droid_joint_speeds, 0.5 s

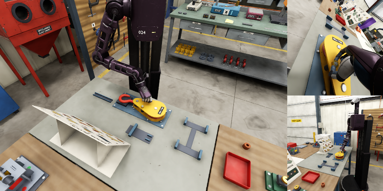R joints -5 29 -61 114 -13 -54 39, 248 2 60, -1 1 -100, 84 55 0, 7, tips 15 25 90, 16 52 92, 5 37 53, -9 35 47, -18 35 42. Torso joints 907. Base. Camera 918 -58 787, -70 4 -71, 4 100 2

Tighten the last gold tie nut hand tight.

[-0.21, -0.20, 0.16, -0.02, -0.34, -0.16, 0.30, 1.00, 0.000, 0.000, 0.000, 0.000, -0.002, -0.003, 0.000, 0.000, 0.000, 0.000, 0.000, 0.000, 0.000, 0.000, 0.000, 0.000, 0.000, 0.000, 0.000]
